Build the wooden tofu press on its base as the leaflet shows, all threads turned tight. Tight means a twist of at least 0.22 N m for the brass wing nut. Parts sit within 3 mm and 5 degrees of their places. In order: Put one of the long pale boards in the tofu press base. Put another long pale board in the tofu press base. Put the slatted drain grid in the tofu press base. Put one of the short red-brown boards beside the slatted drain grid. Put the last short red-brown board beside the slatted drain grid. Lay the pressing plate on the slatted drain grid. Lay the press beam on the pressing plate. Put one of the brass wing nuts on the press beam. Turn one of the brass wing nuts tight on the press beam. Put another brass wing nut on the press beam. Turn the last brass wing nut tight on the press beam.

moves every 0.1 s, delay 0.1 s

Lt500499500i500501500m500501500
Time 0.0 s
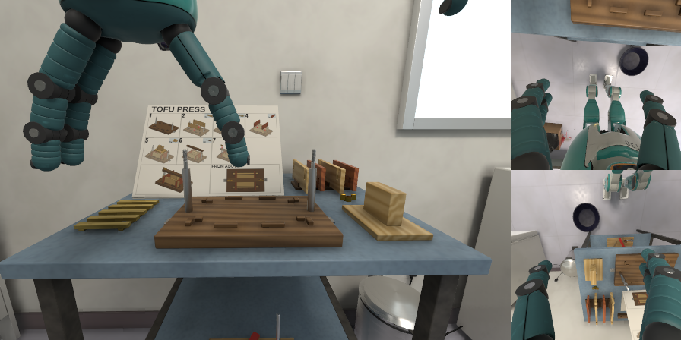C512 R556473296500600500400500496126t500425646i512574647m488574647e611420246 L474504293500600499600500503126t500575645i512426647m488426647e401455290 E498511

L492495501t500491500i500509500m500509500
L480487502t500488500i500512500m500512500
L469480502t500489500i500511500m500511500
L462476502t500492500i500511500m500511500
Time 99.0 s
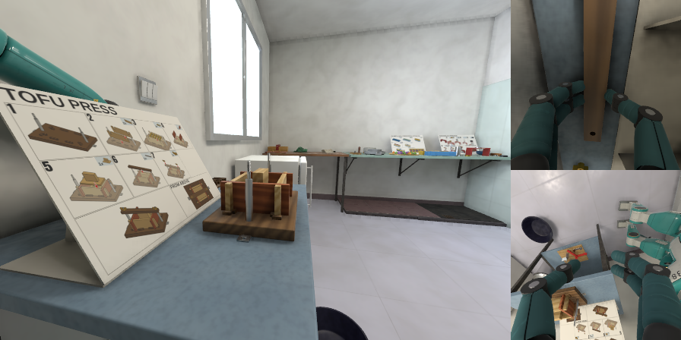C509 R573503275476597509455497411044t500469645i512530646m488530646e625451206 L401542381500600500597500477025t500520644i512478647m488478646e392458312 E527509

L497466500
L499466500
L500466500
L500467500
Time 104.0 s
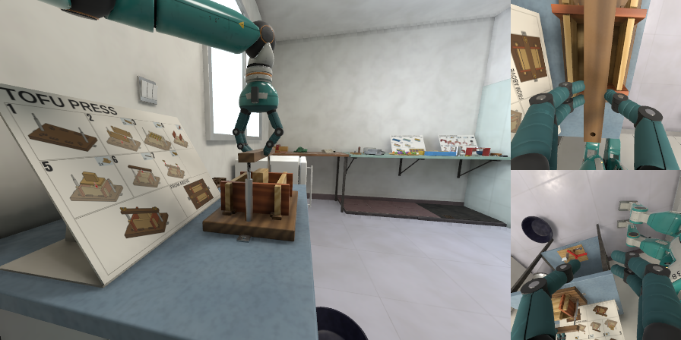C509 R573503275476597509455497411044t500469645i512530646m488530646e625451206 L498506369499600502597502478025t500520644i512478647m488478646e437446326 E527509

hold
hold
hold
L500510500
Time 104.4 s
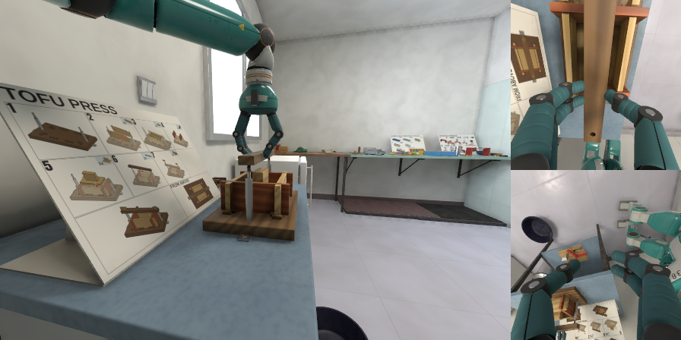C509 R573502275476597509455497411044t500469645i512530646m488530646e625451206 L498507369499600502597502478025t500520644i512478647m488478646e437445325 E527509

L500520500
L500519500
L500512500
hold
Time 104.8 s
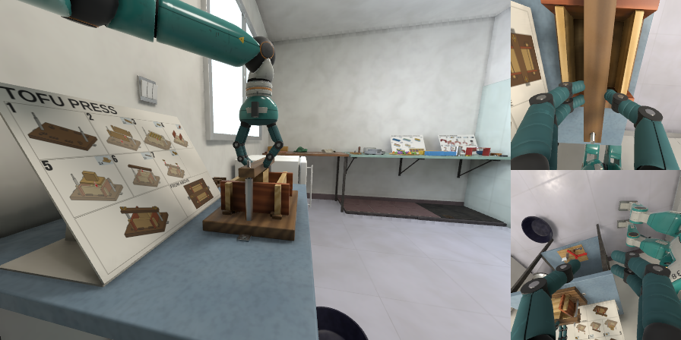C509 R573503275476597509455497411044t500469645i512530646m488530646e625451206 L498514369499600502597502478025t500520644i512478646m488478646e437448326 E527509

L500502500
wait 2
Lt500469485i500528488m500528488
Lt500489496i500510497m500510497
Lt500501500i500499500m500499500
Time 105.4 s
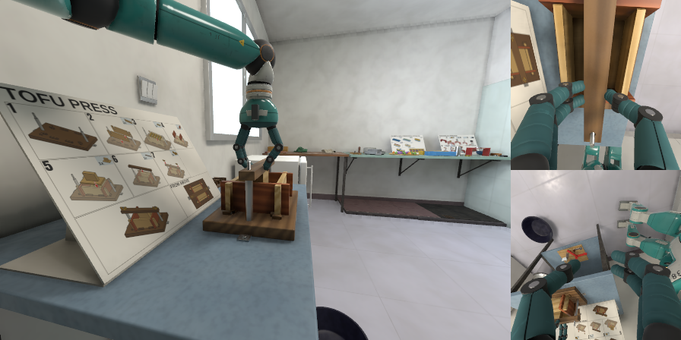C509 R573503275476597509455497411044t500469645i512530646m488530646e625451206 L498515369499600502597502478025t500520644i512478647m488478646e437448326 E527509

Lt500502500i500498500m500498500
L500501500t500502500i500497500m500497500
Lt500503500i500496500m500496500
Lt500507500i500494500m500494500
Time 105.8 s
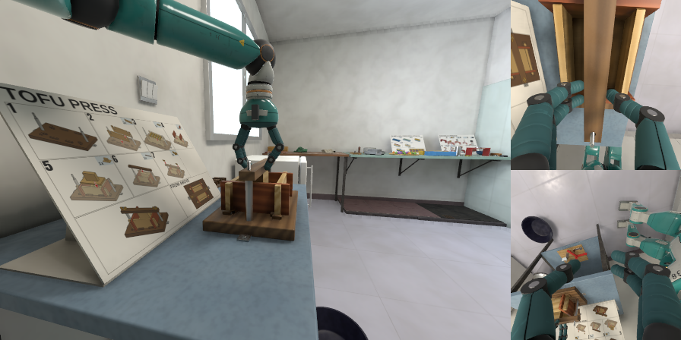C509 R573503275476597509455497411044t500469645i512530646m488530646e625451206 L498515369499600502597502478031t500523645i512475647m488475647e437448326 E527509

Li500496500m500496500
hold
hold
L500497500
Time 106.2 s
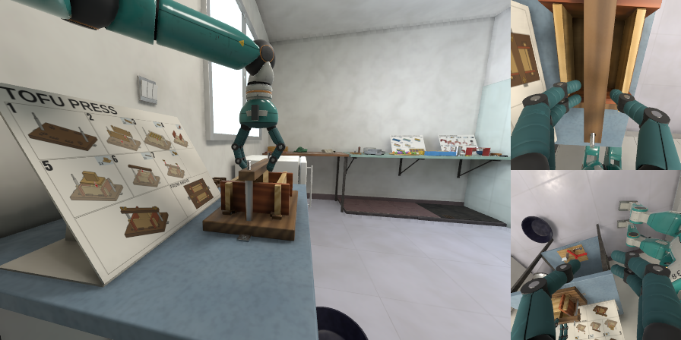C509 R573503275476597509455497411044t500469645i512530646m488530646e625451206 L498515369499600502597502478042t500530645i512471647m488471647e437448326 E527509

L500483500
L500467500t500500501
L500459500
L499462500
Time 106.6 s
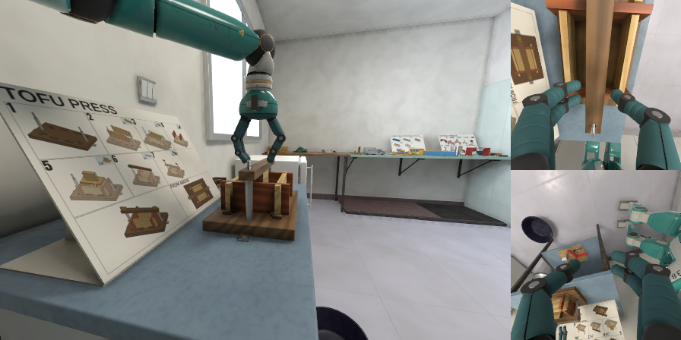C509 R573502275476597509455497411044t500469645i512530646m488530646e625451206 L498508369499600502597502478043t500530645i512470647m488470647e437446326 E527509

L500477500
hold
L500500500
hold
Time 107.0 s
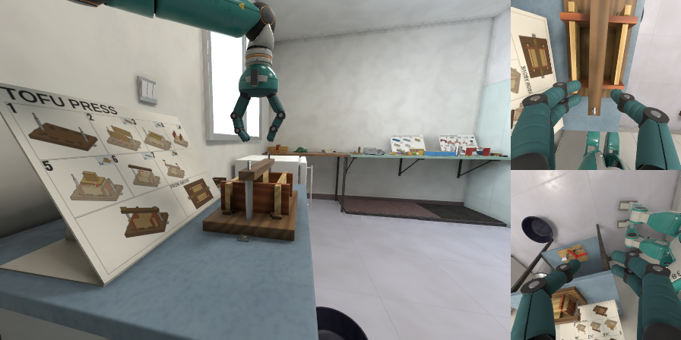C509 R573503275476597509455497411044t500469645i512530646m488530646e625451206 L498497369499600502597502478043t500530646i512470647m488470647e438442324 E527509

hold
B503495503
B508487509
B513479515
B516474518
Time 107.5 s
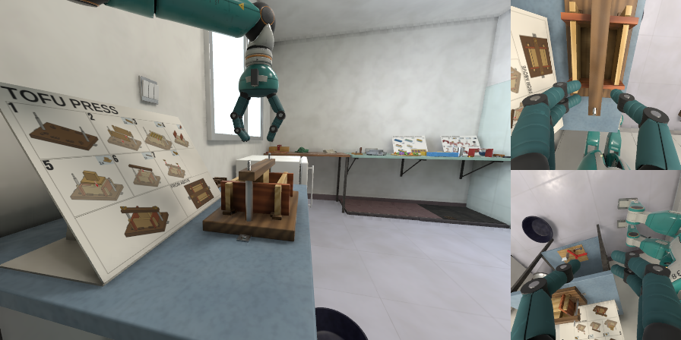C509 R573502275476597509455497411044t500469645i512530646m488530646e625451206 L498497369499600503597501478043t500530646i512470647m488470647e438442325 E527509

B517473518
B515476516
B511483511
B505492506
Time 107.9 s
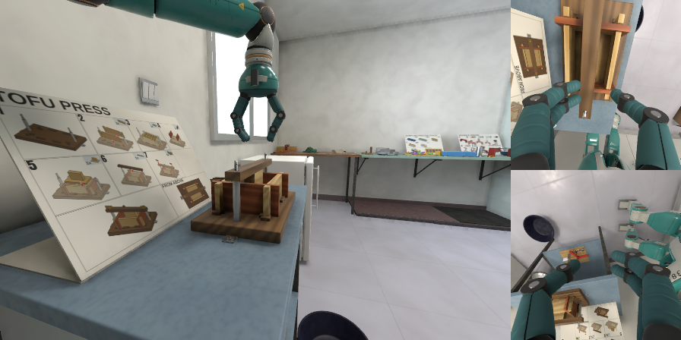C509 R573503275476597509455497411044t500469645i512530646m488530646e624451206 L498497369499600502597502478043t500530646i512470647m488470647e437442324 E527509

B502496506
B504494514
B508487526
B512479537
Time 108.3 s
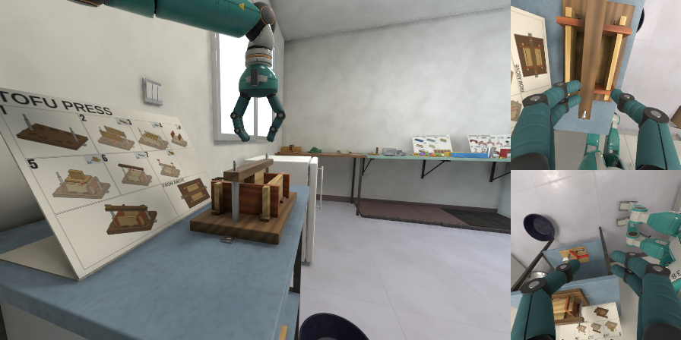C509 R573502275476597509455497411044t500469645i512530646m488530646e625451206 L498497369499600503597502478043t500530646i512470647m488470647e438442325 E527509

B516473546
B519470553
B521468558
B522467560
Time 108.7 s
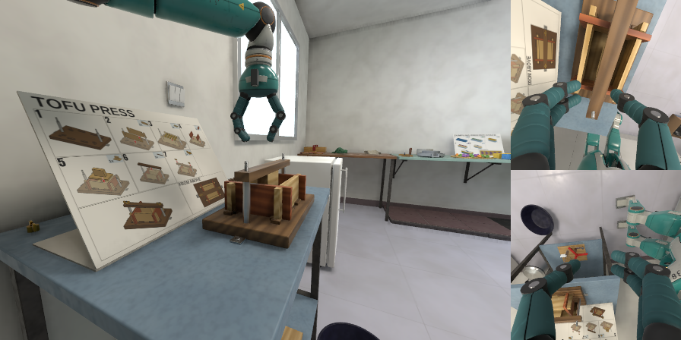C509 R573502275476597509455497411044t500469645i512530646m488530646e625451206 L498497369499600503597502478043t500530646i512470647m488470647e437442325 E527509

B521467560
B520469557
B518472552
B515476545
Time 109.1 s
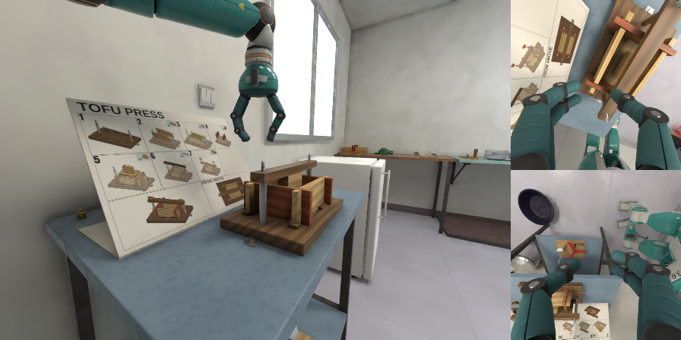C509 R573503275476597509455496411044t500469645i512530646m488530646e624451206 L498497369499600503597502478043t500530646i512470647m488470647e437442325 E527509

B512481535
B508487524
B504493512
hold
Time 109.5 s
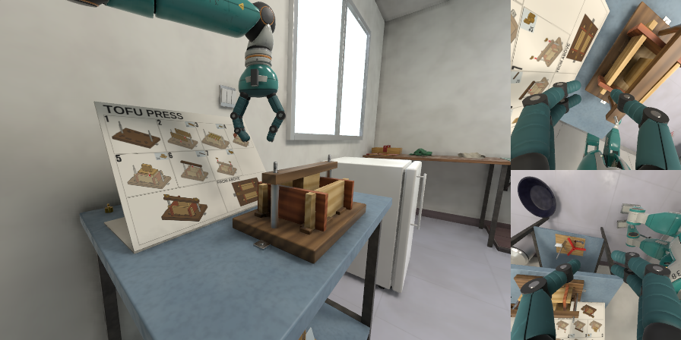C509 R573503275476597508455496411044t500469645i512530646m488530646e624451206 L498497369499600502597502478043t500530646i512470647m488470647e437442324 E527509

hold
hold
hold
L500498500500499500500t500498500i500501500m500501500
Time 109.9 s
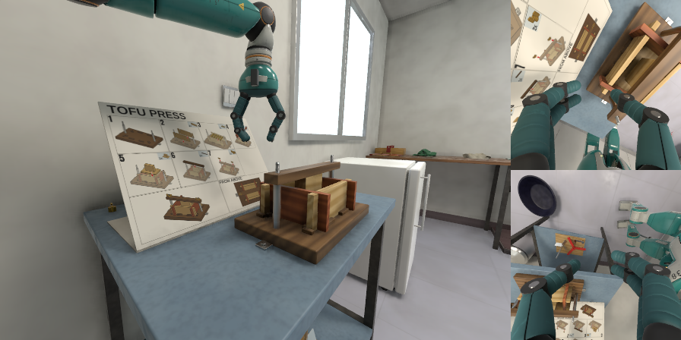C509 R573502275476597509455497411044t500469645i512530646m488530646e625451206 L498497369499600502597502478043t500530646i512470647m488470647e438442324 E527509

L495484500500494500500t500494500i500506500m500505500
L488471501500486500500
L478469502500475500500t500494500i500506500m500505500
L470476502500466500500i500505500m500505500
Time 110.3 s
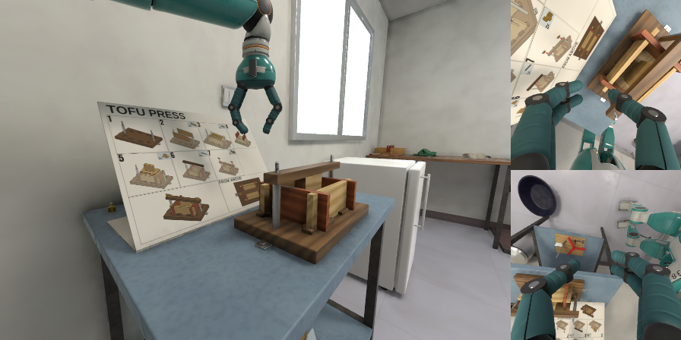C509 R573502275476597509455497411044t500469645i512530646m488530646e625451206 L495491369499600502599502488034t500526646i512474647m488474647e436439323 E527509

L467480503500462499500t500491497i500506498m500506498
L467482503500461499500t500499500i500502500m500503500
L467483503499461500500
L467484502499461500500e483491492
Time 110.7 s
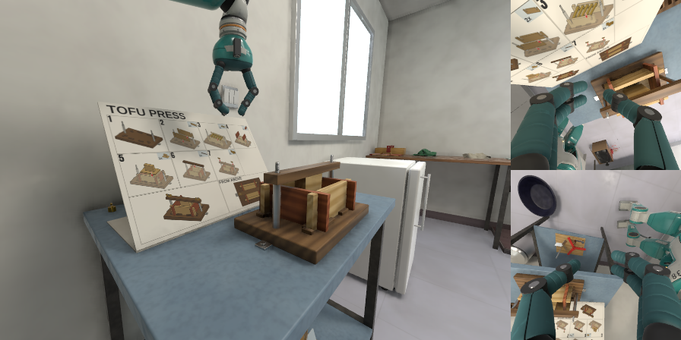C509 R573503275476597509455497411044t500469645i512530646m488530646e625451206 L482481371499600502591501541022t500519644i512480646m488480646e428435320 E527509

L468484503500461500500e483491491
L467484503500461500500t500501500e483493491
L467486503500461500500
L467489503500461500500
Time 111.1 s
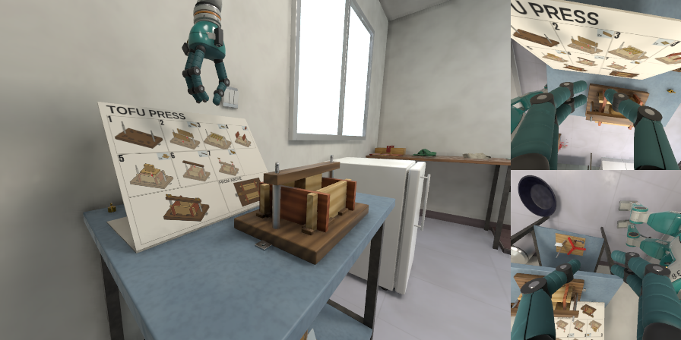C509 R573502275476597509455497411044t500469645i512530646m488530646e625451206 L467474372498600500554501584025t500522646i512479647m488479647e420432317 E527509

L468491503500461500500
L467493502500461500500
L467495503500461500500
L467497503500461500500
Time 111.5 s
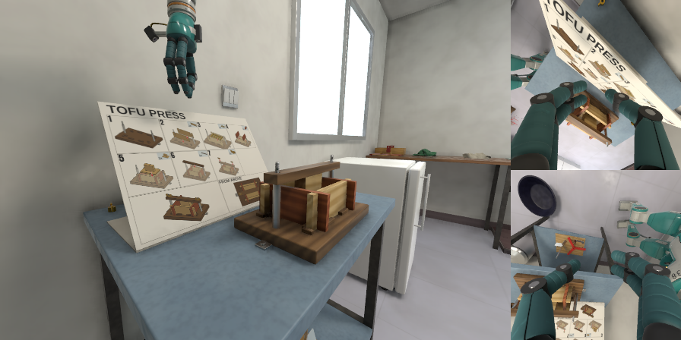C509 R573502275476597509455497411044t500469645i512530646m488530646e625451206 L453470373499600500498500600026t500522646i512479647m488479647e413432314 E527509

L467500503500461499500
L467502503500461499500e484501492
L467504503500461500500
L468505503500461500500
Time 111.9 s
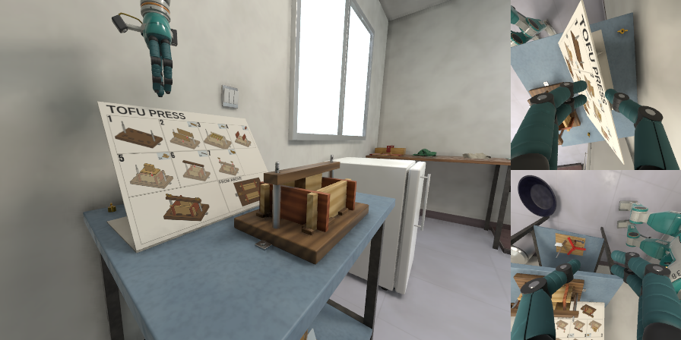C509 R573502275476597509455497411044t500469645i512530646m488530646e625451206 L439470374500600499443501582026t500522646i512479647m488479647e406433311 E527509

L468508503500461500500
L467511503500461500500
L467515503500461500500
L467519502500461500500
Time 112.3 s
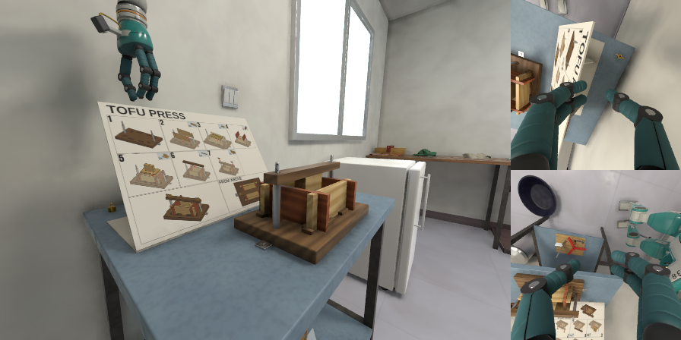C509 R573503275476597509455497411044t500469645i512530646m488530646e625451206 L425473375500600499407500536026t500522646i512479647m488479647e399435308 E527509

L468525502500461501500
L469532503500462500500
L472538503500466500500
L476541502500472500500e488509494
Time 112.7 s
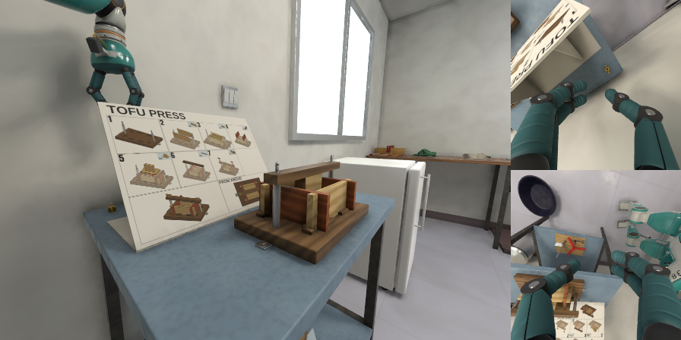C509 R573503275476597509455497411044t500469645i512530646m488530646e625451206 L411484376500600500402500479026t500522646i512479647m488479647e392440305 E527509

L484537502500480500500
L489532501501486500500
L492531501501490500500
L493531501500492500500
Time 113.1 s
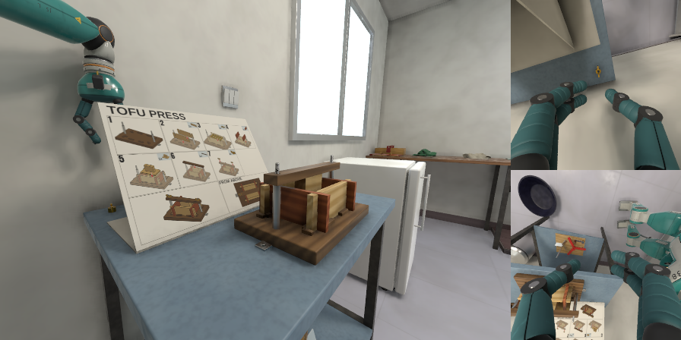C509 R573503275476597509455497411044t500469645i512530646m488530646e625451206 L403500377500600500414500448026t500522646i512479647m488479647e388444303 E527509

L494531501500493500500
L495531501500495500500
L497531500500496500500
L498531500500497500500
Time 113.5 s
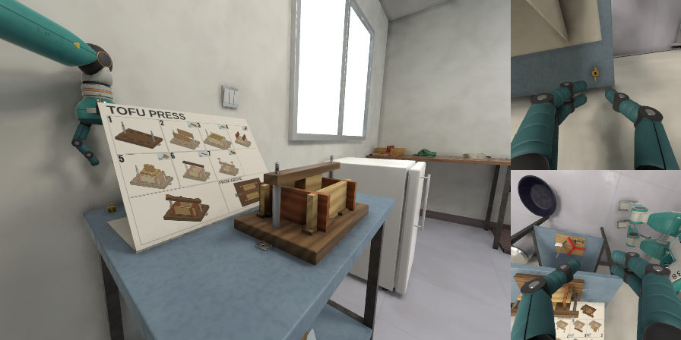C509 R573503275476597509455497411044t500469645i512530646m488530646e625451206 L400514377500600500420500440026t500522646i512479647m488479647e387447304 E527509

L498531500501498500500
L499532501
L500532500500499500500
L500529500e507504508
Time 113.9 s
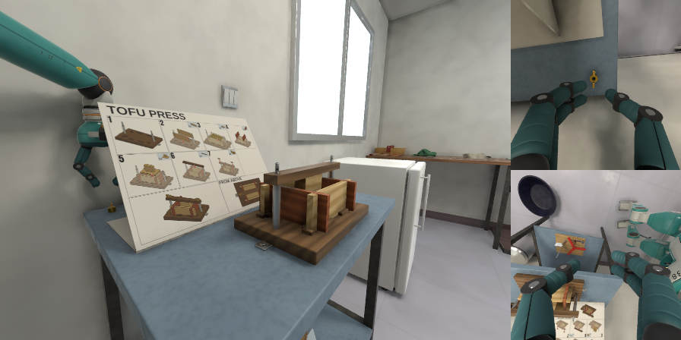C509 R573503275476597509455497411044t500469645i512530646m488530646e625451206 L399528377500600500422500437026t500522646i512479647m488479647e388450306 E527509

L499517500
hold
L500500500
hold
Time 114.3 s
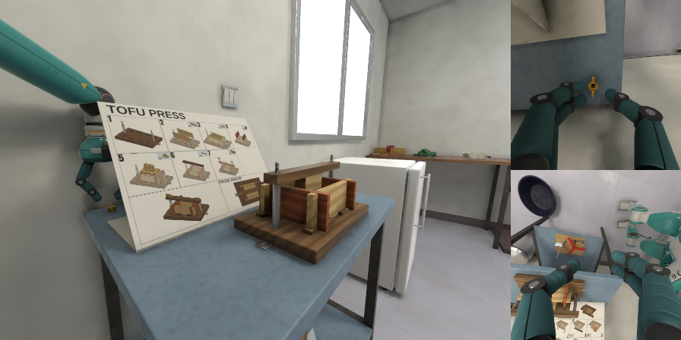C509 R573503275476597509455497411044t500469645i512530646m488530646e625451206 L399535377500600500423500436026t500522646i512479647m488479647e390451307 E527509

L501501501
L501507502500501500500
L502513502500502500500
L501515501500502500500
